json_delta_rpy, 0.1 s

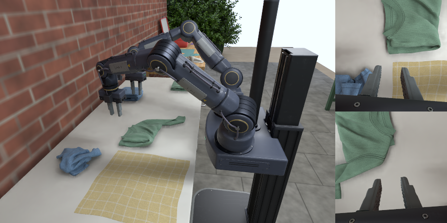R 580 -181 988, 0 9 -100, 99 -17 -2, 32. L 599 82 990, 0 -8 -100, -98 17 -2, 32. Base. Camera 186 930 1457, 17 -87 -46, -98 -18 -3

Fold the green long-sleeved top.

{"right": {"position": {"x": 0.0, "y": 0.9, "z": -3.4}, "rotation": {"roll": -0.2, "pitch": 0.0, "yaw": -0.2}}, "left": {"position": {"x": -0.5, "y": -1.2, "z": -2.9}, "rotation": {"roll": 0.0, "pitch": 0.0, "yaw": 0.3}}}
